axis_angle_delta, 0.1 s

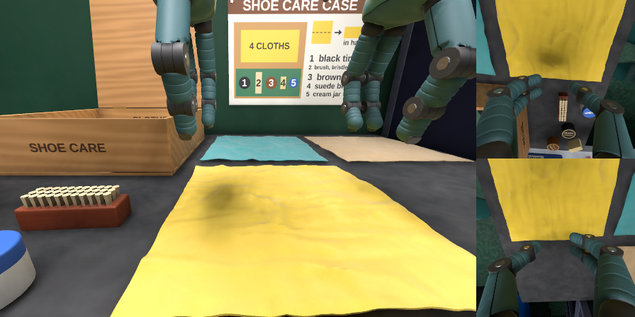R 379 -148 100, 1 0 -100, 100 1 1, 43, tips 0 -31 146, 12 29 147, -12 30 147. L 380 46 103, 2 -1 -100, -100 -2 -2, 43, tips 0 31 146, 12 -30 147, -12 -30 147. Base. Head 0 17. Camera 181 0 119, 96 0 -29, 0 -100 0

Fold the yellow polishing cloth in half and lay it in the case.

right position: -0.1 -0.1 -2.7; rotation: 0.11 -0.77 0.63 0.1; gripper: 4.3; thumb: 0.0 0.0 0.0; index: 0.0 0.0 0.0; middle: 0.0 0.0 0.0
left position: 0.0 -0.1 -2.7; rotation: -0.53 -0.72 0.46 0.1; gripper: 4.3; thumb: 0.0 0.0 0.0; index: 0.0 0.0 0.0; middle: 0.0 0.0 0.0
base: 0.0 0.0 0.0
head: 0.1 -0.1
